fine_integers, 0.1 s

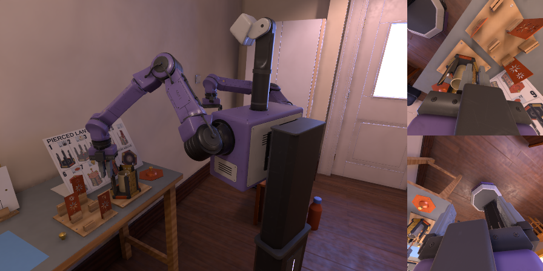R 488 -159 267, 0 0 -100, -48 -88 0, 94. L 439 449 151, 0 -1 -100, 60 80 0, 16. Base. Camera -436 672 607, 72 -61 -33, -64 -77 1
48790,-15934,26684,30430,-7798,-4,9400,43949,44872,15080,9838,29781,-83,1551,0,0,0

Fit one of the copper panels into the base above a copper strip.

48798,-15959,26677,30429,-7798,4,9400,40690,46696,15066,12775,28652,-92,1551,6,-1,4
